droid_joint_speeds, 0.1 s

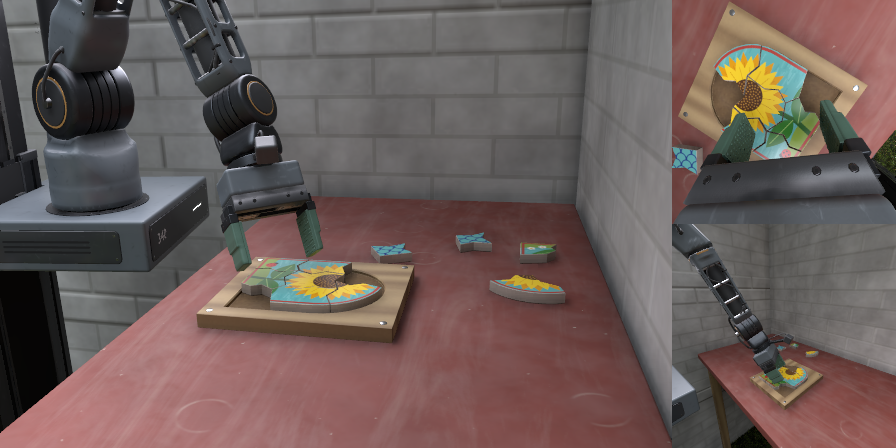R joints 29 20 133 82 -14 123, 403 -238 921, 30 -44 -85, -83 -55 -1, 81. Torso joints 519. Camera 563 -967 1176, -12 95 -29, 99 11 -3

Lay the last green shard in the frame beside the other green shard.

[-0.38, 0.22, -0.54, 1.23, -0.20, -0.98, 0.11, 0.000]
